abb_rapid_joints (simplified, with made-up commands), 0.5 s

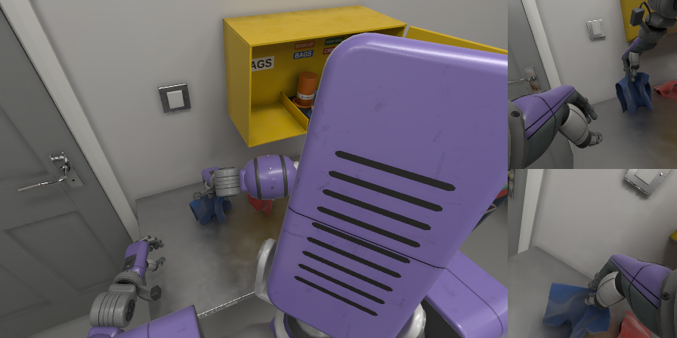R joints 107 20 -93 92 36 -70 84, 612 19 131, 15 7 -99, 99 0 15, 1, tips 15 37 125, 22 52 126, 5 53 127, -13 49 122. L joints 12 41 0 125 40 -37 26, 475 210 93, 38 -42 -82, -91 0 -42, 25, tips 15 -26 125, 21 -66 125, 4 -67 125, -13 -66 122. Torso joints 429. Base. Camera 19 119 824, 65 -28 -70, -38 -92 2
T_ROB_R: MoveAbsJ [106.5,20.2,-92.8,91.6,35.7,-69.8,83.9], v10, fine, tool0;
T_ROB_R: g_MoveTo 0.7;
T_ROB_R: Set_thumb [15.3,36.9,125.5];
T_ROB_R: Set_index [21.6,51.9,126.1];
T_ROB_R: Set_middle [5.3,53.4,126.6];
T_ROB_R: Set_ring [-12.6,48.8,122.1];
T_ROB_L: MoveAbsJ [12.4,41.5,0.5,125.0,40.3,-36.7,25.9], v10, fine, tool0;
T_ROB_L: g_MoveTo 25.2;
T_ROB_L: Set_thumb [14.6,-26.4,124.7];
T_ROB_L: Set_index [21.3,-66.2,125.1];
T_ROB_L: Set_middle [4.4,-66.9,125.1];
T_ROB_L: Set_ring [-12.6,-66.5,121.7];
Set_torso [428.8];
Set_base [0.0,0.0,0.0];

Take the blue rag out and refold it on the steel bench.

T_ROB_R: MoveAbsJ [102.8,22.6,-96.5,102.3,27.2,-74.7,93.2], v150, fine, tool0;
T_ROB_R: g_MoveTo 0.0;
T_ROB_R: Set_thumb [20.8,81.0,100.6];
T_ROB_R: Set_index [18.0,24.9,112.1];
T_ROB_R: Set_middle [4.6,38.6,118.6];
T_ROB_R: Set_ring [-12.3,47.3,121.4];
T_ROB_L: MoveAbsJ [12.4,41.5,0.5,125.1,40.3,-36.8,25.9], v10, fine, tool0;
T_ROB_L: g_MoveTo 24.8;
T_ROB_L: Set_thumb [14.5,-26.6,124.7];
T_ROB_L: Set_index [21.2,-66.0,125.1];
T_ROB_L: Set_middle [4.4,-67.1,125.2];
T_ROB_L: Set_ring [-12.6,-66.6,121.8];
